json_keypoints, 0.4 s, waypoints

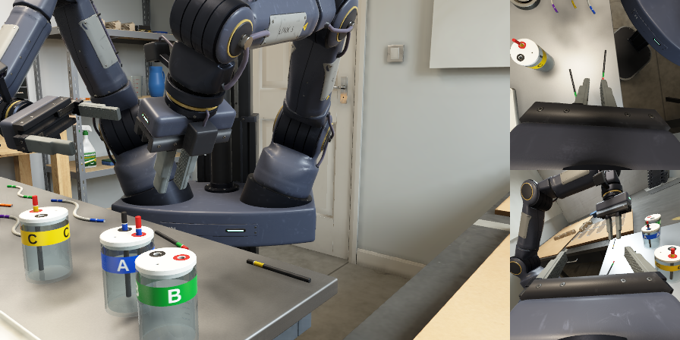R 419 -133 992, 22 97 -9, 91 -24 -34, 110. L 513 16 934, -39 -34 -86, -69 72 3, 20. Camera 1102 178 1067, -98 -8 -19, -8 100 0
{"right": {"points": [391.7, -249.1, 1002.6, 359.5, -117.0, 1014.1, 477.7, -148.3, 970.0]}, "left": {"points": [559.8, 56.9, 1037.2, 499.3, 30.8, 935.0, 526.9, 2.1, 933.8]}}

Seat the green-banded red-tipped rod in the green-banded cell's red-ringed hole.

{"right": {"points": [391.7, -248.7, 1002.6, 359.5, -116.6, 1014.0, 477.8, -147.9, 970.1]}, "left": {"points": [542.4, 87.1, 948.9, 462.3, 40.1, 870.4, 489.4, 10.9, 870.3]}}
